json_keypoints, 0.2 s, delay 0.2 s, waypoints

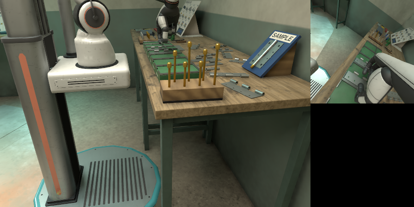R 373 208 901, -7 -15 -99, 1 99 -15, 20, tips 24 37 154, 24 96 156, 9 62 105, -14 57 93, -31 55 85. Base. Camera 165 -906 1118, 13 89 -43, 99 -16 -2
{"arm": {"points": [381.7, 225.5, 1019.5, 373.1, 188.0, 904.0, 373.4, 227.5, 898.1], "thumb": [23.8, 37.5, 154.4], "index": [24.0, 95.8, 156.5], "middle": [9.2, 61.6, 105.5], "ring": [-13.7, 57.4, 93.4], "little": [-30.5, 55.1, 84.9]}, "base": [0.0, 0.0, 0.000]}

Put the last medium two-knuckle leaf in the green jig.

{"arm": {"points": [385.2, 223.0, 1021.5, 377.4, 185.0, 906.2, 377.7, 225.1, 900.1], "thumb": [23.8, 37.4, 154.3], "index": [23.6, 95.3, 156.6], "middle": [9.2, 61.7, 104.9], "ring": [-13.7, 57.4, 92.5], "little": [-30.2, 55.0, 85.0]}, "base": [0.3, -0.1, 0.000]}
